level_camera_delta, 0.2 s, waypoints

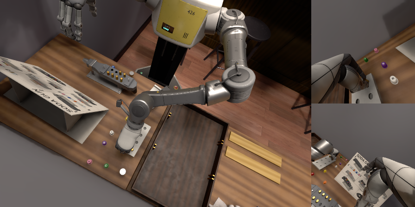R -151 392 449, 0 100 0, -35 0 -94, 104, tips 9 -10 133, 25 112 135, 7 113 135, -11 113 131. L -3 721 135, 0 100 0, 35 -1 94, 0, tips 17 -39 135, 17 -63 136, 7 -47 80, -11 -43 71. Base. Camera 766, 17 89 42, 98 -19 0

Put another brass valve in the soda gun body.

R500500500500500500500t500500500 L500495500500500500499t502484493i503517493m500500495r500500495 B499500500
